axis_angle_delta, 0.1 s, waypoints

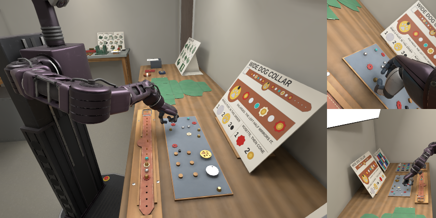R 473 64 922, -1 0 -100, 86 52 -1, 6, tips 14 26 90, 15 53 91, 5 36 62, -8 34 55, -18 33 50. Camera 642 -545 1339, -26 84 -48, 96 28 -4

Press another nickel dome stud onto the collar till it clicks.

position: 0.6 5.0 0.0; rotation: 0.18 -0.73 -0.66 0.5; gripper: 0.7; thumb: 0.0 0.0 0.0; index: 0.0 0.0 0.0; middle: 0.0 0.0 0.0; little: 0.0 -0.1 0.0
